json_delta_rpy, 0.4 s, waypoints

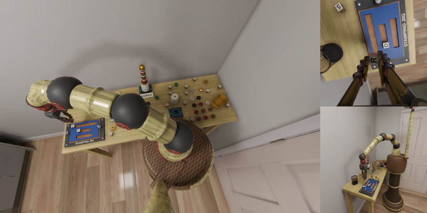R 728 275 163, -2 0 -100, -63 78 1, 21. Camera 21 149 1067, 26 -35 -90, -79 -62 1

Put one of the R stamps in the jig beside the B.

{"arm": {"position": {"x": 2.0, "y": 17.5, "z": -62.0}, "rotation": {"roll": 0.1, "pitch": -0.4, "yaw": 10.1}, "grip": 0.10}}
